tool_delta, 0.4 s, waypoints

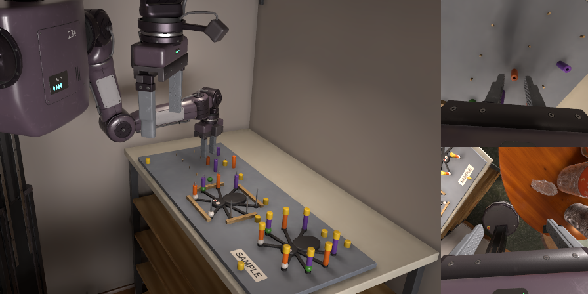R -82 247 671, 0 100 0, -24 0 -97, 110. L -17 678 1482, 0 100 0, 62 0 78, 34. Base. Camera 745, 2 40 91, 100 -4 0

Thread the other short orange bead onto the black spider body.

R500500500500500500500 L499499528 B500500500
